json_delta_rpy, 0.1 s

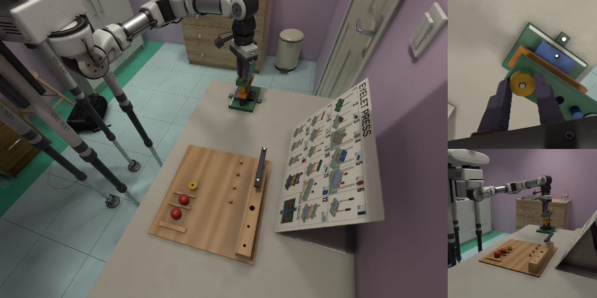R 721 191 171, 0 -1 -100, -69 73 -1, 27. Base. Camera 852 -489 639, -19 56 -81, 97 26 -5

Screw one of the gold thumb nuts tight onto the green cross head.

{"arm": {"rotation": {"roll": 0.1, "pitch": -0.1, "yaw": -5.3}, "grip": 0.15}}
